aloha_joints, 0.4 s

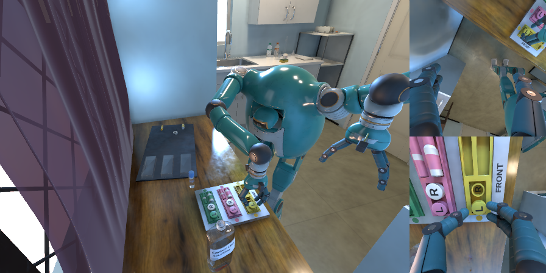R joints 104 5 -79 63 -97 83 107, 447 167 57, 0 0 -100, -88 47 0, 31, tips 0 -25 145, 12 23 146, -12 24 147. L joints 56 123 -24 120 -58 87 -61, 341 398 303, 0 0 -100, 0 -100 0, 126, tips 0 75 145, 12 -74 147, -12 -74 147. Torso joints 431. Base. Camera 935 433 689, -57 -63 -53, -73 68 -2
[0.976, 2.149, -0.424, 2.101, -1.011, 1.520, -1.065, 1.00, 0.000, 0.075, 0.145, 0.012, -0.074, 0.147, -0.012, -0.074, 0.147, 1.817, 0.081, -1.371, 1.092, -1.699, 1.447, 1.876, 0.25, 0.000, -0.025, 0.145, 0.012, 0.023, 0.146, -0.012, 0.024, 0.147, 0.431, 0.000, 0.000, 0.000]

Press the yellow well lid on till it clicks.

[0.975, 2.148, -0.423, 2.101, -1.012, 1.520, -1.064, 1.00, 0.000, 0.075, 0.145, 0.012, -0.074, 0.147, -0.012, -0.074, 0.147, 1.819, 0.086, -1.368, 1.083, -1.695, 1.449, 1.862, 0.25, 0.000, -0.025, 0.145, 0.012, 0.024, 0.147, -0.012, 0.023, 0.147, 0.430, 0.000, 0.000, 0.000]
